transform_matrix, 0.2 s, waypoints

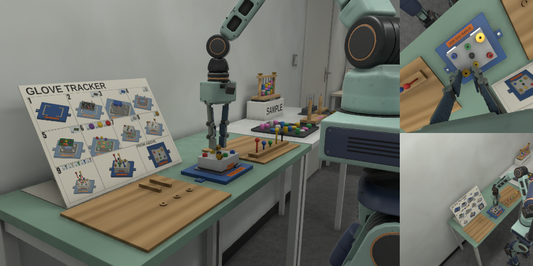R 447 -46 902, -1 1 -100, 35 94 0, 27. Base. Camera -53 812 1147, 54 -82 -22, -83 -55 1
matrix: -0.936 0.353 -0.014 0.447 0.353 0.936 0.006 -0.046 0.015 0.001 -1.000 0.902; gripper: 0.027
base: 0.000 0.000 0.000

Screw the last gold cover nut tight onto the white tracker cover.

matrix: -0.999 -0.041 -0.015 0.447 -0.041 0.999 0.000 -0.047 0.015 0.001 -1.000 0.901
